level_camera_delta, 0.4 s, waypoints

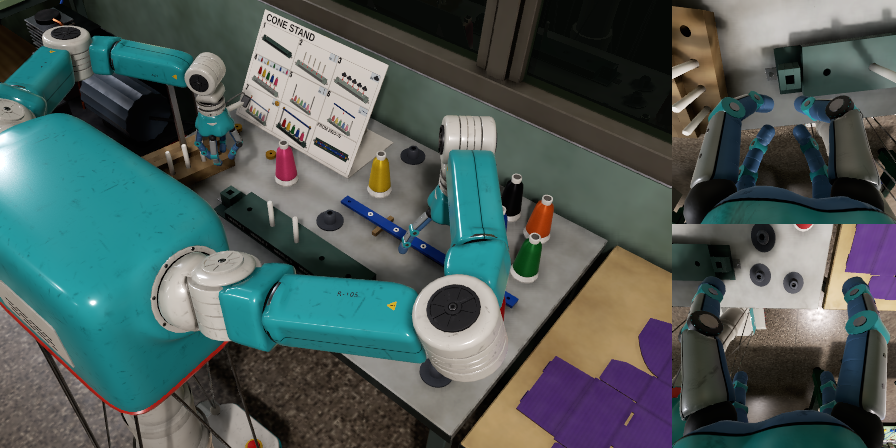R 173 775 692, -1 100 -1, 8 -1 -100, 126, tips 0 -73 123, 72 0 123, 0 72 123, -72 0 123. L -275 959 1140, 1 100 -2, 100 -1 -6, 32, tips 0 23 123, 22 0 123, 0 -23 123, -23 0 124. Base. Camera 1116, -1 72 69, 100 1 0

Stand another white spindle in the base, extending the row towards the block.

R500500500i500500500m500500500r500500500 L388506599503512500500t500500500i500500499m500500500r500500499
